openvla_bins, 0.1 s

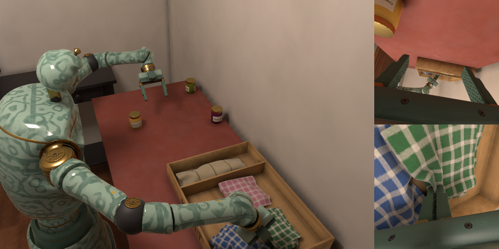R 255 360 971, 53 62 58, 72 -69 8, 3. L -149 -136 1470, 28 95 -16, 93 -23 28, 90. Base. Camera 906, -1 -80 -60

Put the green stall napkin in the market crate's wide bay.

127 127 128 128 128 128 45 128 128 128 128 128 128 208 128 128 128
